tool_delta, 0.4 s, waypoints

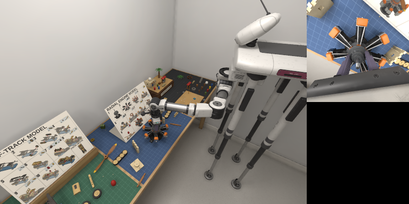R -13 854 723, -1 100 1, -17 -1 99, 42. Base. Camera 965, -2 65 76, 100 3 0

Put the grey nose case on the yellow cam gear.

R500500499500500500513 B500500500
